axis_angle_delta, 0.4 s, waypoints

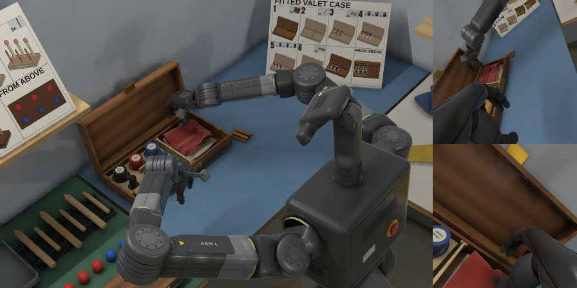R 740 -111 92, 21 0 -98, 98 0 21, 40, tips 15 19 124, 23 74 125, 6 74 125, -10 41 65, -22 39 60. L 431 158 182, 0 0 -100, -53 85 0, 43, tips 15 -18 124, 24 -76 125, 6 -76 125, -10 -40 66, -21 -40 59. Base. Camera -484 926 1496, 51 -51 -69, -73 -68 -5

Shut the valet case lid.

right position: -0.1 0.0 0.4; rotation: -0.14 0.68 0.72 0.1; gripper: 4.0; thumb: 0.0 0.0 0.0; index: 0.0 0.0 0.0; middle: 0.0 0.0 0.0; ring: 0.0 0.0 0.0; little: 0.0 0.0 0.0
left position: 0.0 0.0 0.0; gripper: 4.3; thumb: 0.0 0.0 -0.1; index: -0.1 0.0 -0.1; middle: 0.0 0.0 0.0; ring: 0.0 0.0 0.0; little: 0.0 0.0 0.0
base: 0.0 0.0 0.0
